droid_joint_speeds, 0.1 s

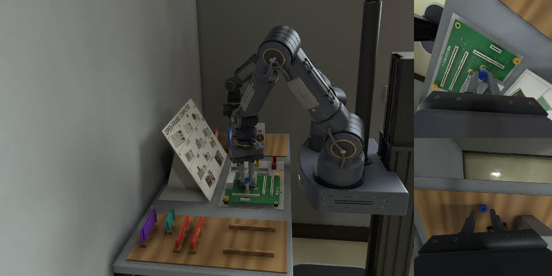R joints 34 39 0 81 -22 50 -118, 465 -488 46, 0 0 -100, -99 -12 0, 33. L joints -9 35 11 122 -43 38 -10, 361 101 68, 0 -1 -100, 92 40 -1, 20. Torso joints 498. Base. Camera 257 1326 679, 18 -92 -35, -98 -17 -5

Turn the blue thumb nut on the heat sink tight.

[0.00, 0.00, 0.00, 0.00, 0.00, 0.00, 0.00, 0.70, 0.35, 0.07, 0.44, 0.00, -0.30, 0.19, -1.81, 0.87, 0.000, 0.000, 0.000, 0.00]
